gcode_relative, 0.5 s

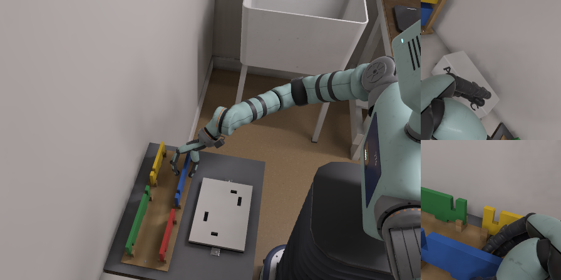R 559 -50 55, -2 61 -79, 100 4 1, 28, tips 13 19 104, 18 59 105, 4 59 105. L 399 383 264, 65 -74 -15, -63 -64 44, 81, tips 13 10 103, 18 -89 104, 3 -89 105. Base. Camera 374 611 1032, 11 -63 -77, -98 -21 4

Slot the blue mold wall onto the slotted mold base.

T1 G91 G1 X0.0 Y0.0 Z0.0 A0.0 B0.0 C0.0 S1.7
T1 M100 (thumb) 1.3 17.2 -2.9
T1 M100 (index) 0.3 -10.8 -2.5
T1 M100 (middle) 0.0 -10.8 -3.8
